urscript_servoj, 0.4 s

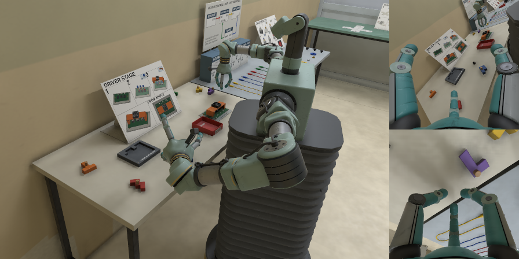R joints 55 81 -58 75 -127 104 -134, 391 -640 62, 0 0 -100, 6 -100 0, 30, tips 0 -23 147, 20 11 146, -20 11 146. L joints 37 106 -64 118 1 62 129, 350 324 268, 42 -91 -7, -91 -42 -1, 142, tips 0 82 147, 71 -41 147, -71 -41 147. Torso joints 328. Base. Camera 42 1198 849, 23 -83 -51, -96 -29 4
servoj([0.9624, 1.4138, -1.0074, 1.3032, -2.2171, 1.8180, -2.3347]) # right
rq_move(201) # right
set_thumb([0.000, -0.023, 0.147]) # right
set_index([0.020, 0.011, 0.146]) # right
set_middle([-0.020, 0.011, 0.146]) # right
servoj([0.6379, 1.8472, -1.1146, 2.0623, 0.0171, 1.0861, 2.2470]) # left
rq_move(0) # left
set_thumb([0.000, 0.082, 0.147]) # left
set_index([0.071, -0.041, 0.147]) # left
set_middle([-0.071, -0.041, 0.147]) # left
set_torso([0.328])
set_base([0.000, 0.000, 0.0000])

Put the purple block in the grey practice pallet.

servoj([0.9871, 1.4091, -1.0073, 1.2959, -2.2378, 1.8504, -2.3525]) # right
set_middle([-0.020, 0.011, 0.147]) # right
